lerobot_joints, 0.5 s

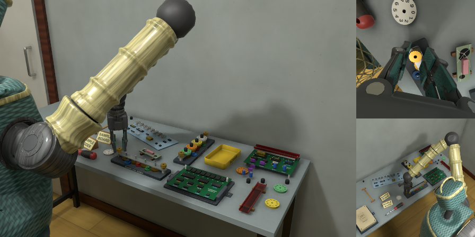R joints 136 27 38 131 -69 -46 34, 540 -94 66, 0 1 -100, 67 -74 0, 28. Torso joints 546. Base. Camera -483 -908 715, 82 43 -38, 46 -89 0
{"j1.pos": 136.4, "j2.pos": 26.6, "j3.pos": 37.5, "j4.pos": 130.6, "j5.pos": -68.8, "j6.pos": -46.1, "j7.pos": 33.9, "grip.pos": 25, "t1.pos": 546.3, "forward.pos": 0.0, "left.pos": 0.0, "turn_left.pos": 0.0}

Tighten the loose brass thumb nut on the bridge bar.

{"j1.pos": 132.3, "j2.pos": 30.4, "j3.pos": 42.5, "j4.pos": 130.7, "j5.pos": -73.0, "j6.pos": -51.6, "j7.pos": -7.2, "grip.pos": 25, "t1.pos": 545.8, "forward.pos": 0.0, "left.pos": 0.0, "turn_left.pos": 0.0}
